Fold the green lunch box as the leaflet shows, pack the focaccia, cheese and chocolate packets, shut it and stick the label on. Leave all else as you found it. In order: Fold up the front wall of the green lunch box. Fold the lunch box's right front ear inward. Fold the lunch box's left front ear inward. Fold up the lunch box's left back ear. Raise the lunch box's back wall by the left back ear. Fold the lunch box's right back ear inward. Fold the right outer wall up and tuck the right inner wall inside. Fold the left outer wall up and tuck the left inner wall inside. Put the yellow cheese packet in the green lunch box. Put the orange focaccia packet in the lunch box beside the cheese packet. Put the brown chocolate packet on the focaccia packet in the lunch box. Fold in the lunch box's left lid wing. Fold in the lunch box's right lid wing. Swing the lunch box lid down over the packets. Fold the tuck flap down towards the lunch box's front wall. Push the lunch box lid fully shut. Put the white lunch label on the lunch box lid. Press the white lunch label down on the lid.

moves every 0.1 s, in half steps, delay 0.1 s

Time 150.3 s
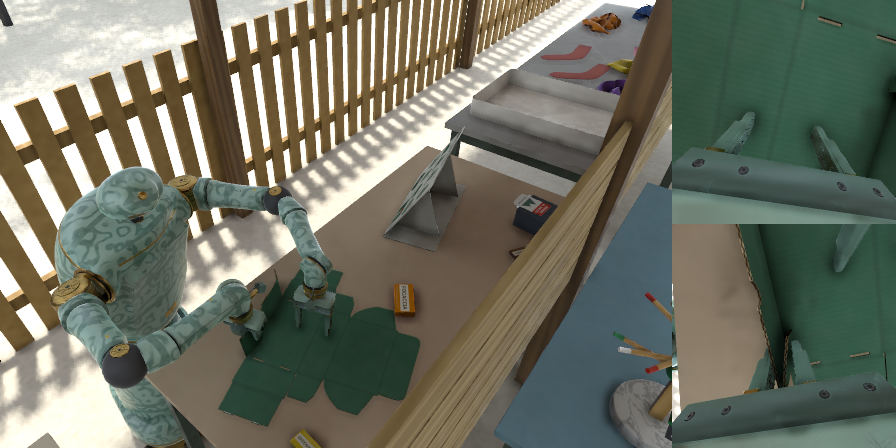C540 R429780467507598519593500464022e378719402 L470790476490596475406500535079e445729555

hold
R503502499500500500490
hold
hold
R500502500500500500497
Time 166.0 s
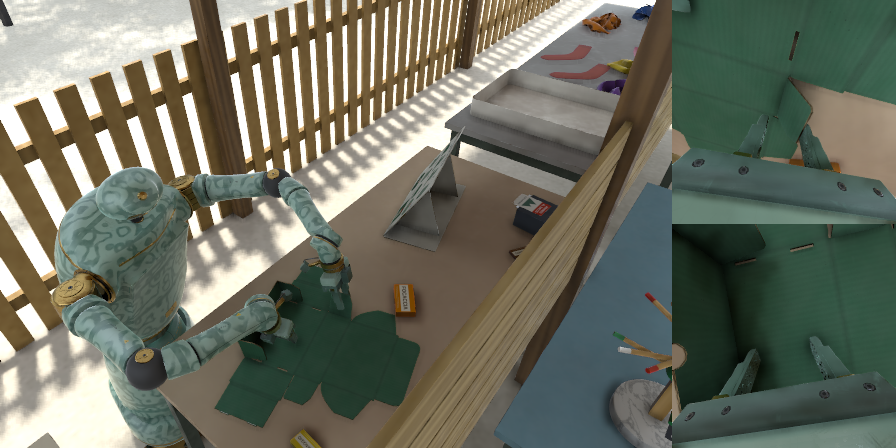C540 R449788471514593535593500464070e385731408 L493778490520596481538510592043e445718562

L473526430
L481544443
L487552461
L495544481
L499534491
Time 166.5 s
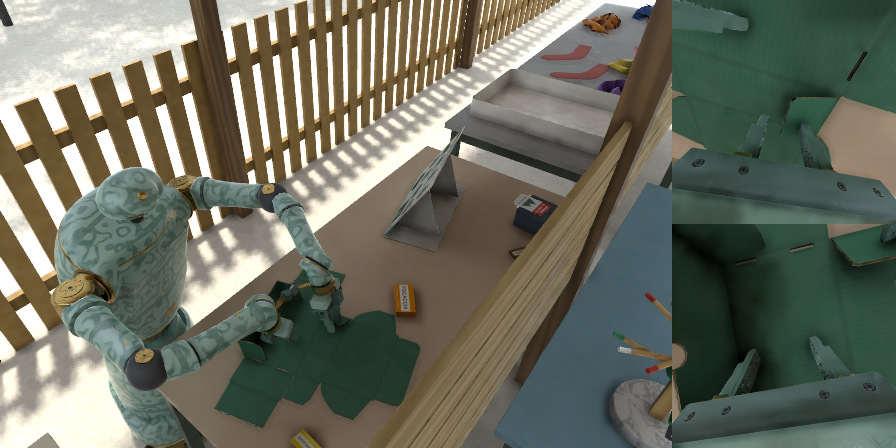C540 R449788471514592535593500464070e385731408 L486784474520596481538510592043e443722548

hold
L502506501
L506488507
L509466516
L516452532507500498500
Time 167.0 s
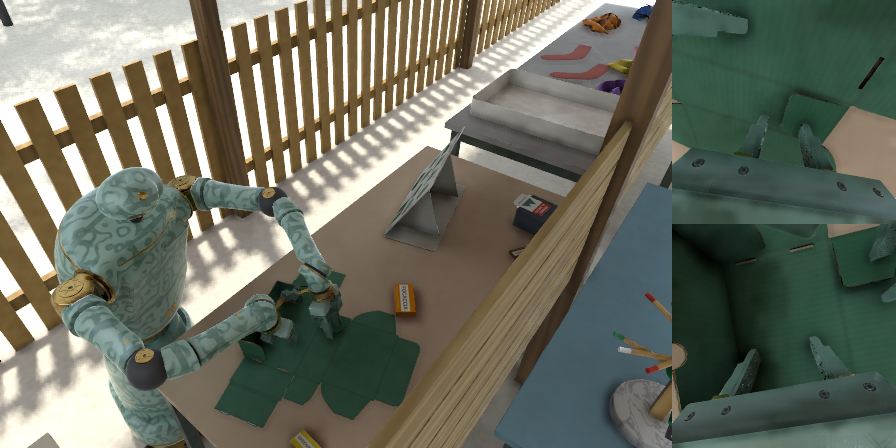C540 R449788471514592535593500464070e385731408 L486787473520596481538510592043e443723548

L523458545512500496495
L540482563513500494500
L551504573510500495495
L538512551
L516508519503500499495
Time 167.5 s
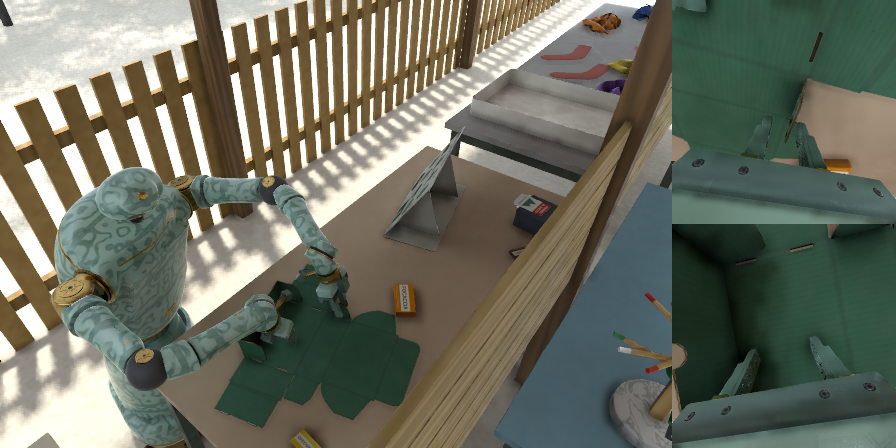C540 R449788471514592535593500464070e385731408 L493779486524597489538501592033e444717554

hold
L501502498500500500496
hold
L502502501500500500495
hold
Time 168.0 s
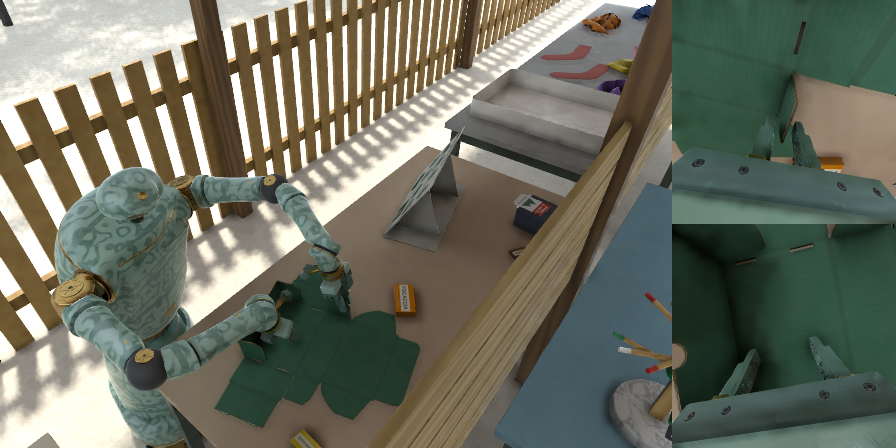C540 R449788471514593535593500464070e385731408 L495780489524597490538500592019e444717556

L504502500500500500495
L503502499
L503504499501500503496
hold
L502504501500500500497
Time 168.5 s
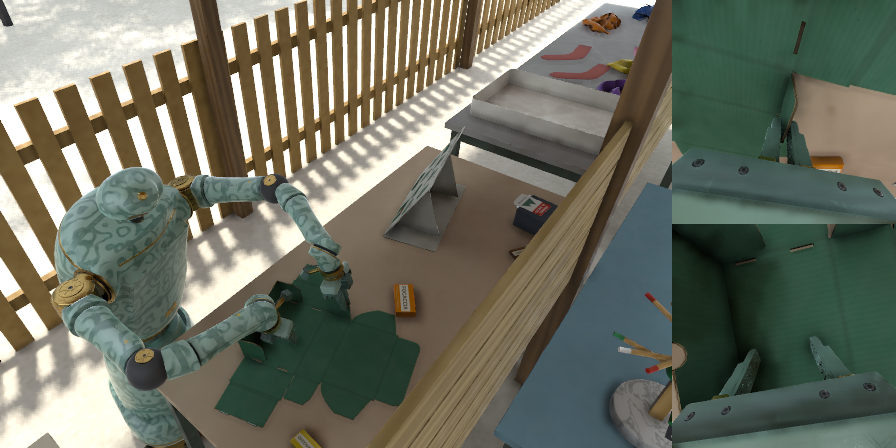C540 R449788471514593535593500464070e385731408 L495780489524597490538500592010e444717555

L502502501
L504502501500500500497
hold
L505502504
hold
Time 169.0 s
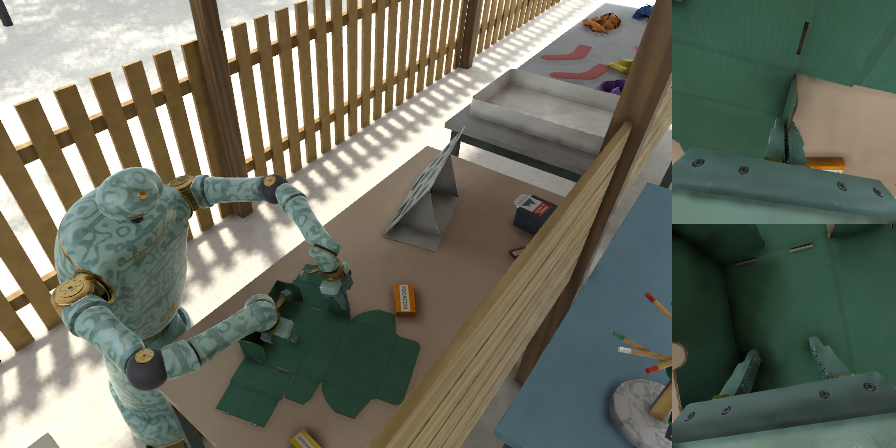C540 R449788471514592535593499464070e385731408 L495780488524597489539501592002e444718555

hold
L505502504503498499504
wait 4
L498496506502498501500
L490488509
L476476512503500503500
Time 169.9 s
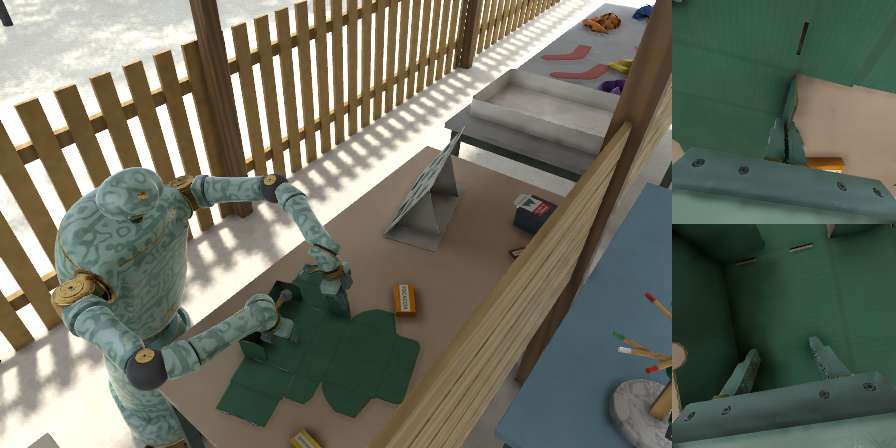C540 R449788471514592536594500465070e385731408 L494780489524597490538501592002e444717556

L464470516504500506500
L453470521503500508504
L445474522503500510500
L440484522505502510500
L438494521505502510500
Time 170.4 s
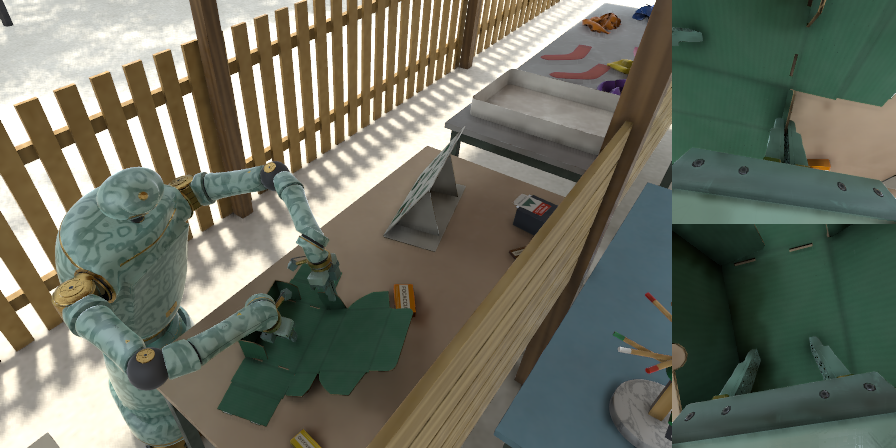C540 R449788472513592536594500466070e385731408 L484775494522597491537500593003e444711564

L439506519504504512500
L446516518
L456520513499504497500
L469524509494502483500
L474526505490502475500
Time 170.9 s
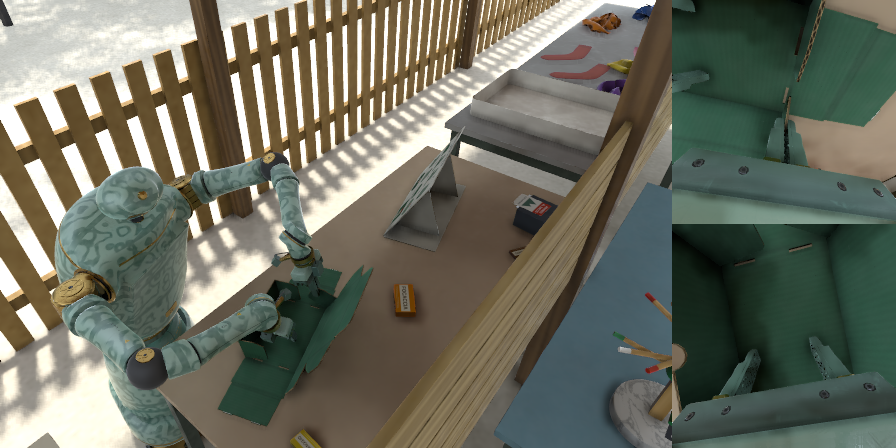C540 R449788472513592536594500466070e385731408 L473775499525596491537499593003e444709572

L479526505489502474500
L481530504487502473500
L484530502488504476500
L491524501492504486500
hold
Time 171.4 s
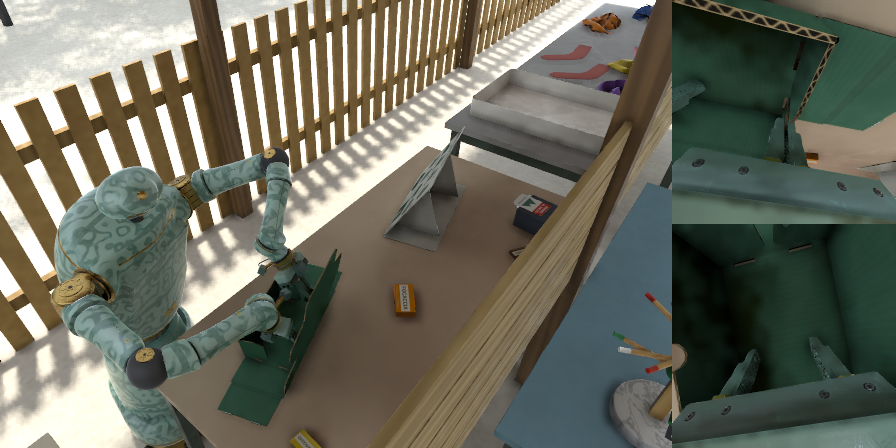C540 R449788472513592536594500466070e385731408 L468779500550584481537499593003e443709579

hold
hold
R503492493497506501500 L500514496500502504490
R503454486497506501460 L500516496
R502432477498500495460 L501522498
R496438471496490488460 L498528499
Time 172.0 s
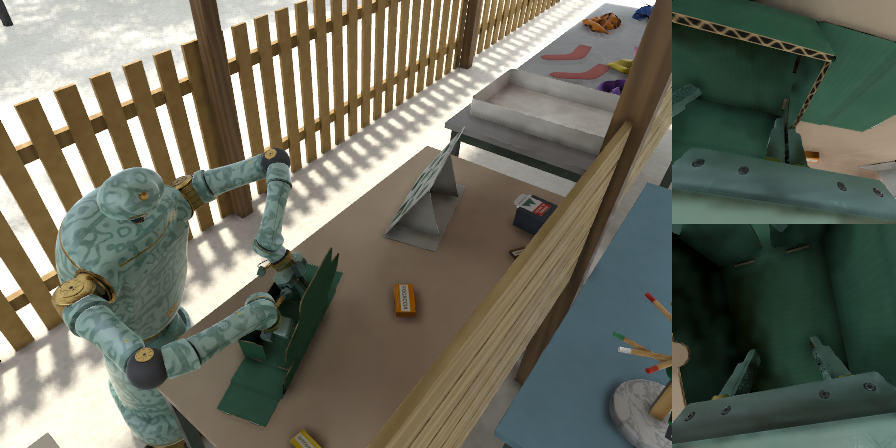C540 R449785471514593535593500464061e384729407 L468779500551584480538500593002e443709580

R497460463496480481469 L500530500
R499474457495474479500
R498480454494472476500
R496478455494472476500
R495478457494472476500
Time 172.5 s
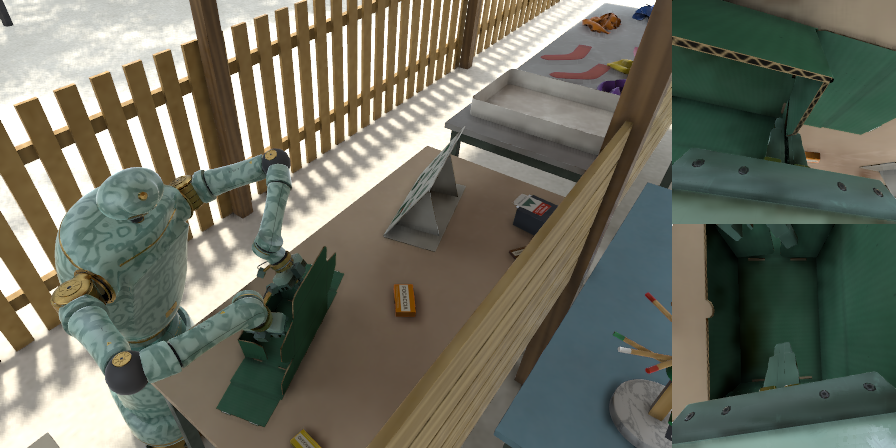C540 R448774461523591535597483481000e376723400 L468780500552583479538500593002e443710580

R495478457494472476500
R496480455494472476500
R496480455494472476500
R497482458494472476500
R495484457494474476500
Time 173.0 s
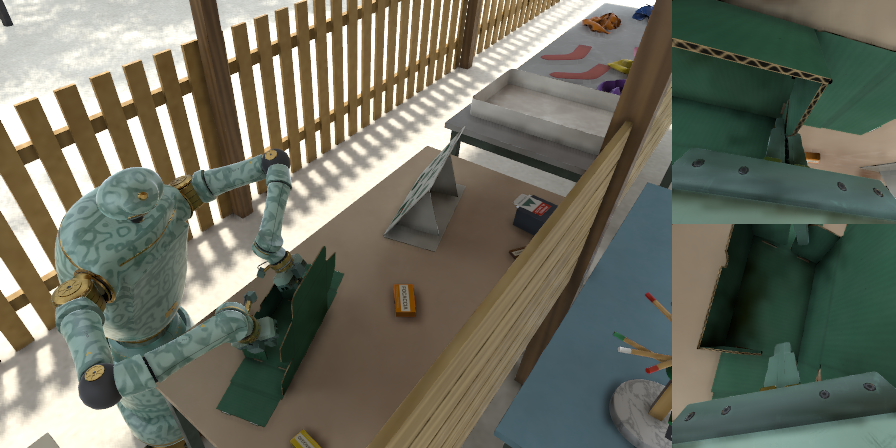C540 R446767449535586537591459510000e364724391 L468781500551583479538500592002e444710580

R496492455492476476500
R496498455489478474500
R496504454485480473500
R494510455485482473500
R495514453485484473500
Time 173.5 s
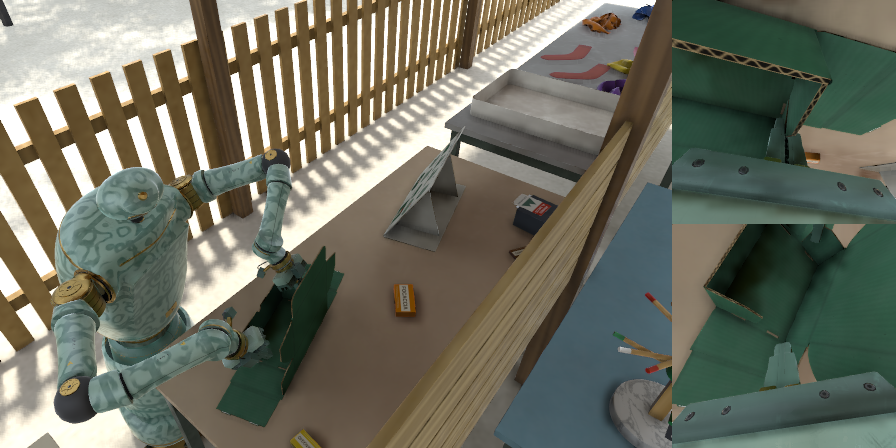C540 R444765438545581538576443531000e355726386 L468781500551583479538500592002e444710580

R495514453483484472500
R496512455483484472500
R496514455484484470500
R496514455484484470500
R499514457485484473500e458510492
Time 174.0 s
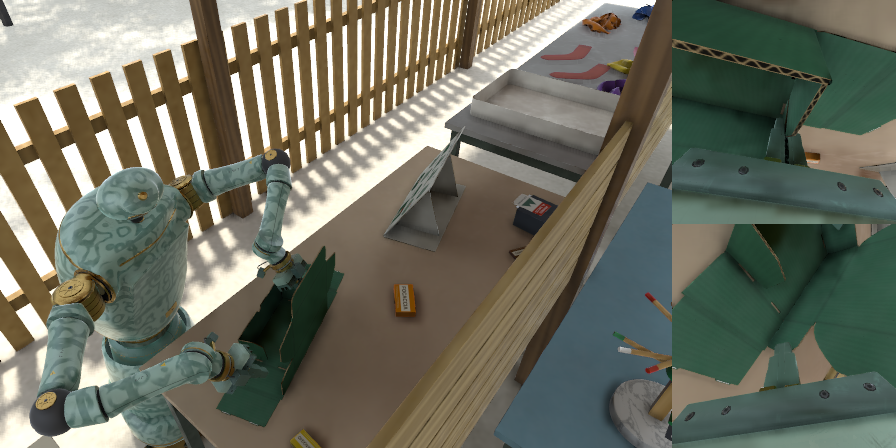C540 R443768427560572534554432550000e342731382 L468781500551583479538500592002e444710580

R517516462487488478500
R536520467491492484500
R560528478497494492500
R573530494
R560526527
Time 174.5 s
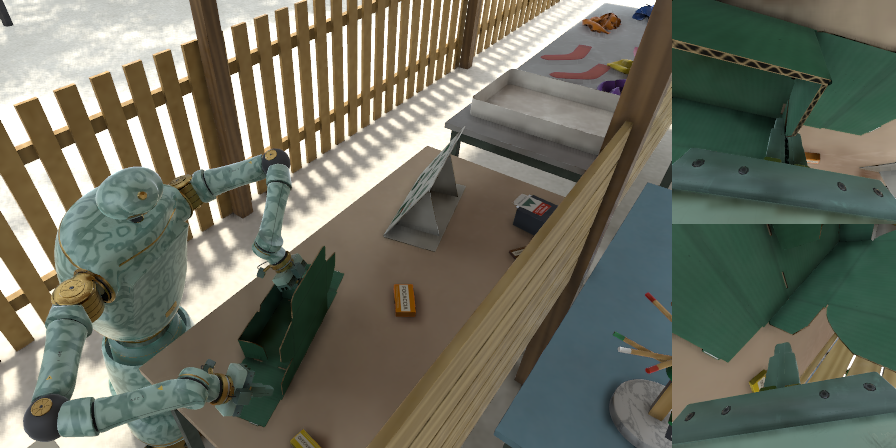C540 R449773417569564534535429561000e341734382 L468781500551583479538500593002e443710580

R532520555
R492514559
R459508551
R446504556500494500500
R451502571500486500500
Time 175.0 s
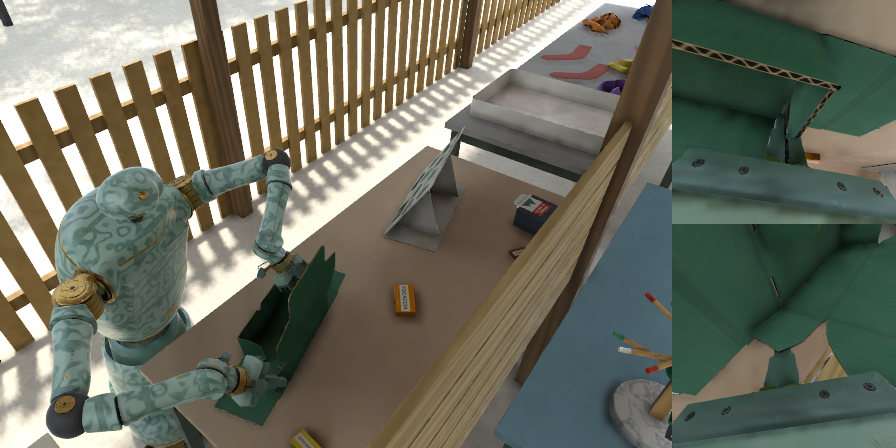C540 R453777428569564534535429561000e348736384 L468781500551583479538500592002e443710579

R477502583500482500500e516494504
R504502589500480500500
R536500580500486500500
R557500565
R565502542
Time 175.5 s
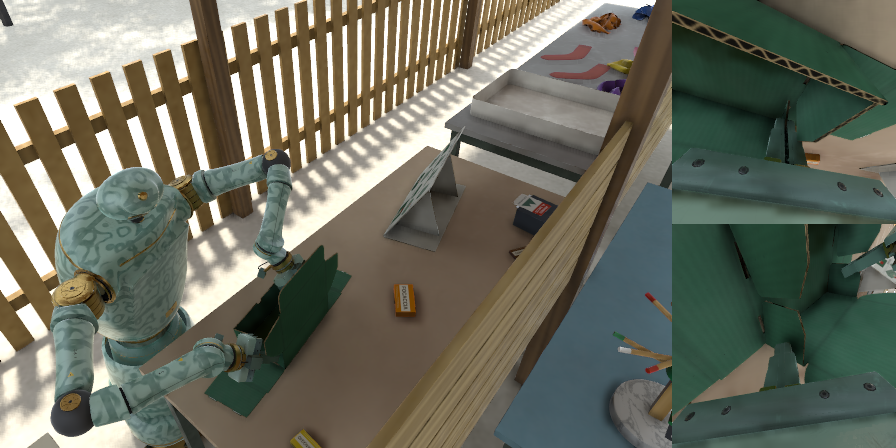C540 R451777449564564543527429566000e357735387 L469781500551584480537500593002e444710579

R561500519 L496516499
R537500504
hold
hold
hold
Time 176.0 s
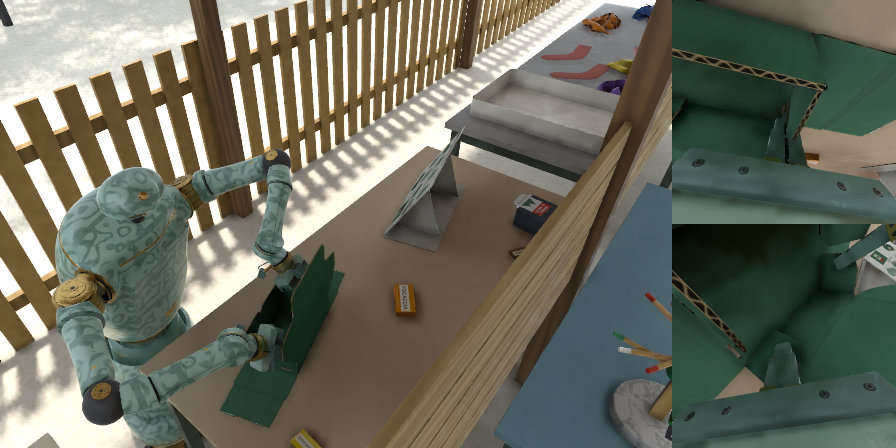C540 R460778453563564543526429566000e364736391 L469781500551583480537500593002e444710579

hold
hold
R501500498
hold
hold
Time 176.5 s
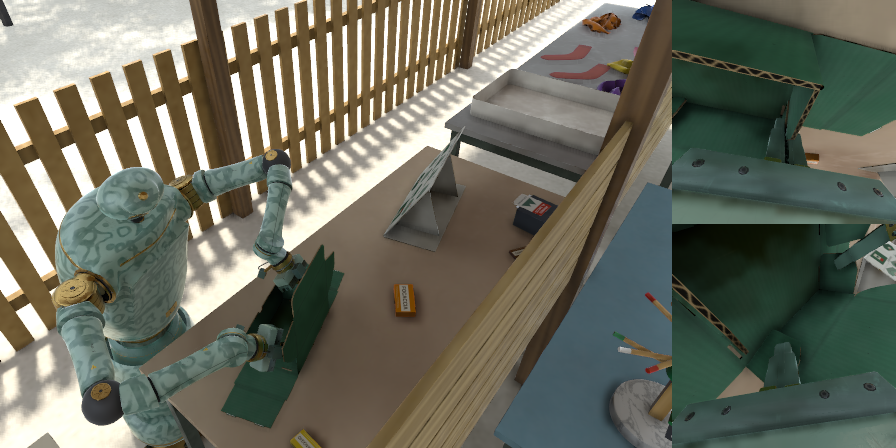C540 R460777453564564543526429566000e364736391 L469781500551583480537500593002e444710579

R501500498
hold
hold
hold
R481468504
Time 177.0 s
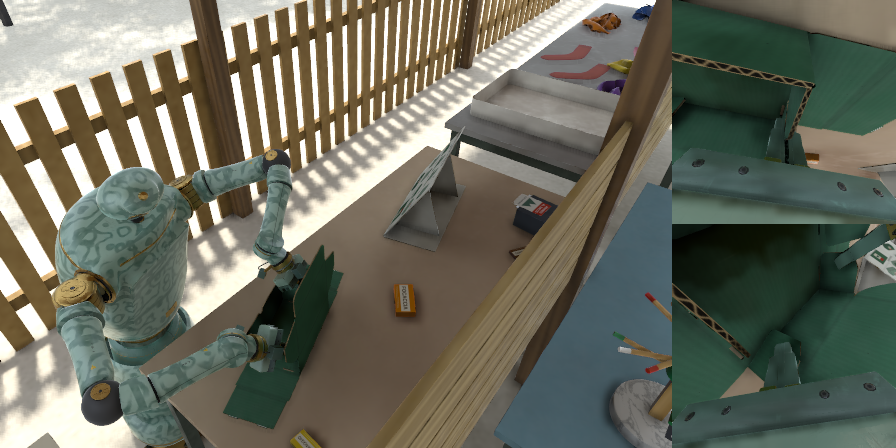C540 R460777453564564543526429566000e364736391 L469781500551583480537500593002e444710579

R462440505499500502500
R455442489493498508500
R458466471485494516500
R460484454481492521500
R461494446478492524500
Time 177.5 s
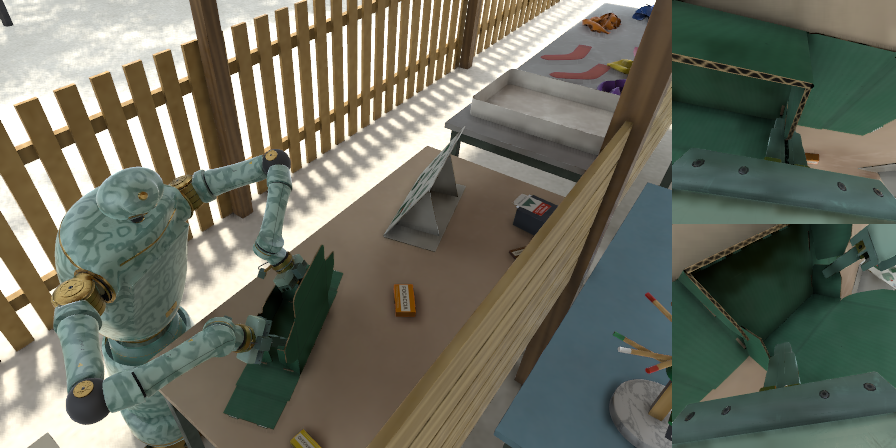C540 R452767450560569541529434570000e359729388 L469781500551583480537500593002e444710579

R461498440475492525500
R461500440475492527500
R463502441475492527500
R463508441475492527540
R462518438478492524540
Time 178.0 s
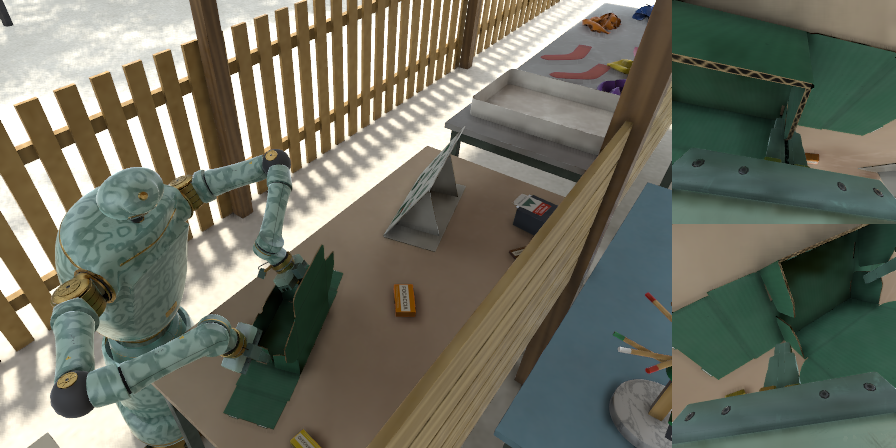C540 R442766436541587528535457583000e355720387 L469781500551583480537500593002e444710579

R462532438479494522540e491480501
R462550436479496520519
R465562440481498516500
R465572440481500516500
R468566445482500514500
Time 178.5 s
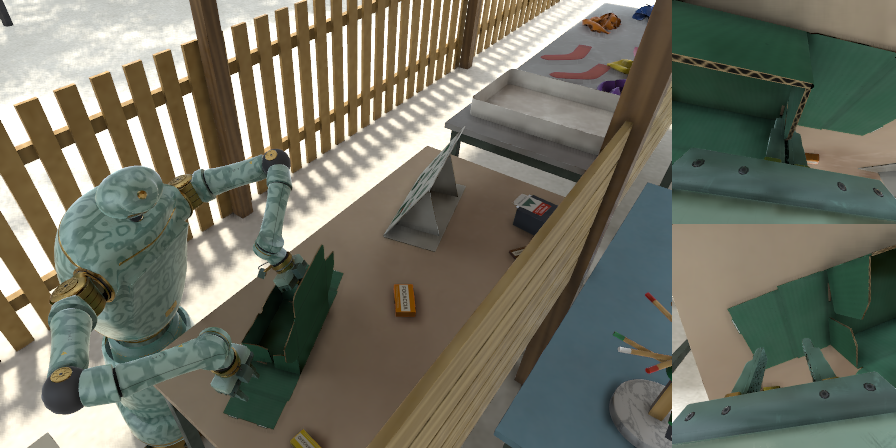C540 R433776420524596512537479591050e353717387 L468781500551583480537500593002e443710579

R479540464
R492516486496500505500
hold
hold
hold
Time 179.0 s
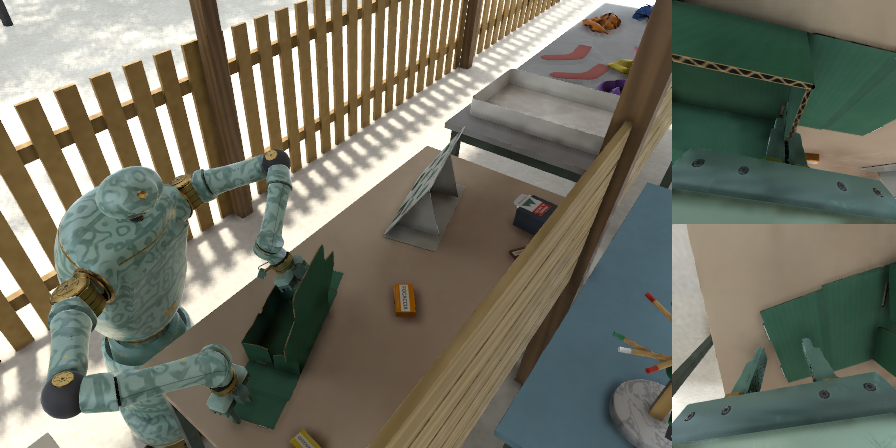C540 R428785412516599504538490592050e352719386 L468781500551583480537500593002e443710579

hold
hold
hold
R499500502
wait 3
R511510498500496500500 L496522499
R521520495500494500500 L496530499
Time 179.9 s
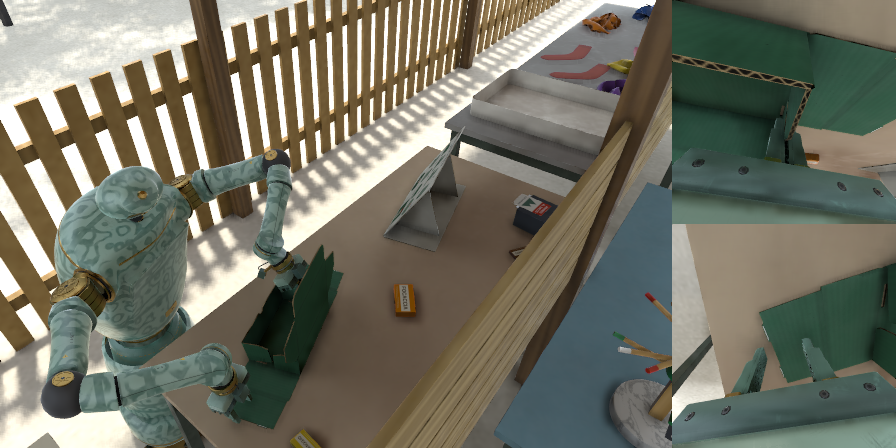C540 R428785412516599504538490592050e352719386 L468781500551583480537500593002e443710579

R526526493500492500500
R526524493500492500500
R519516501
R515510510 L498530499
R515510517
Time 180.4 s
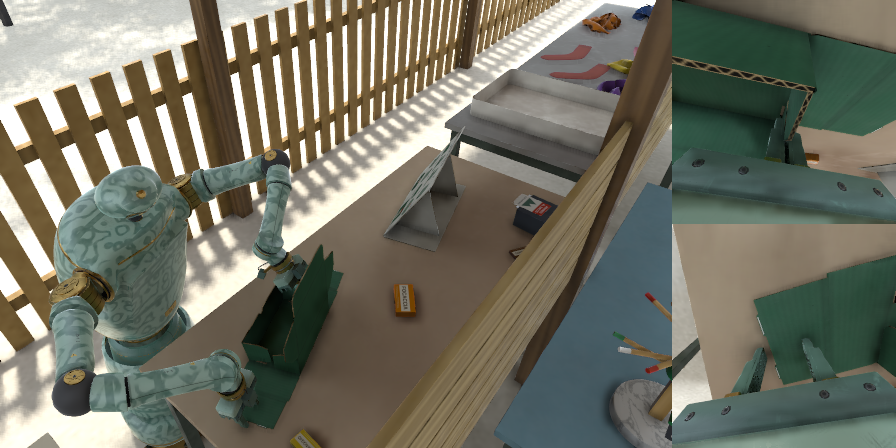C540 R432789411515599505533490594051e357721388 L468781500552583480537500593002e444710579

R516508521
R515508523
R513506522
R513498522
R511488521506496496500
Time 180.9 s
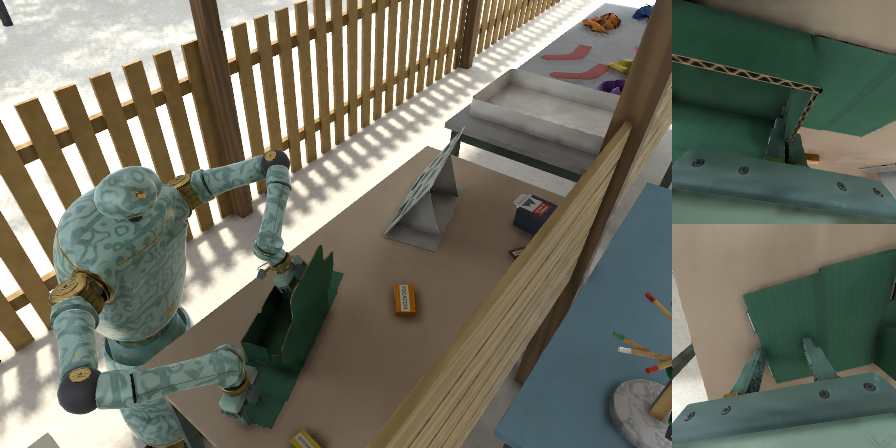C540 R434789413515599502534493594053e359721389 L468781500551583480537500593002e444710579

R510476519
R508468518
R506462511
R506454513
R508452523
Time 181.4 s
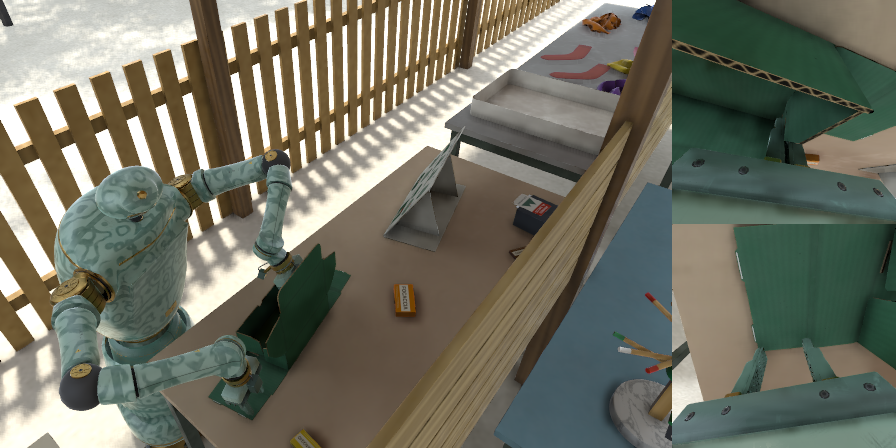C540 R436783417516599505532490594050e360718390 L468782500551583480537500593002e444710579

R514454531502500501490
R516462536504500500500
R513470533507500498464
R500482500510504495500
R486492463514508492500
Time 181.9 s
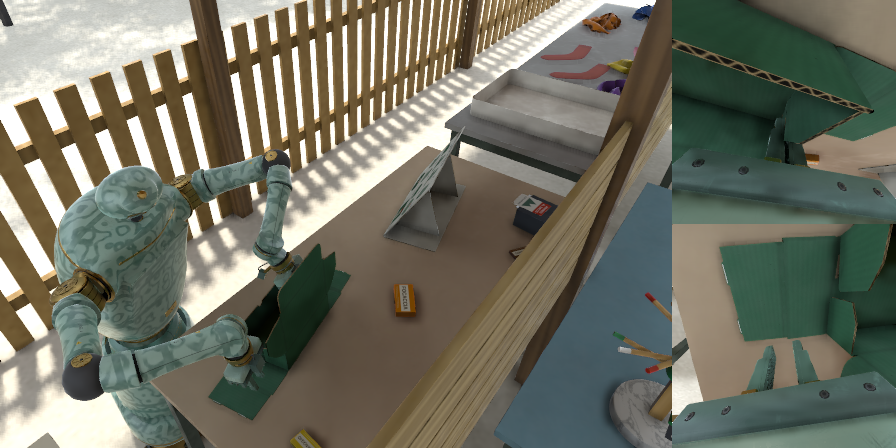C540 R438772425517598508532487594010e363713392 L468782500551583480537500593002e444710579

R475498441514510491500
R476498439514510491500
R481506443516510491500
R483518449520510493500
R484524451521510491500
